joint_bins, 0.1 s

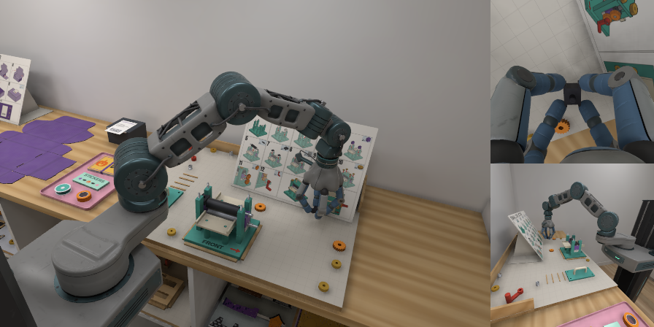R joints 2 45 47 72 0 61 23, 556 -364 75, 0 0 -100, 34 -94 0, 33, tips 0 -26 157, 25 0 157, 0 26 157, -25 0 157. Torso joints 579. Base. Camera -269 -471 711, 78 33 -52, 42 -91 5

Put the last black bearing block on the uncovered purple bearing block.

128 129 125 128 127 131 132 29 128 128 128 128 128 128 128 128 128 128 128 128 128 128 128 128
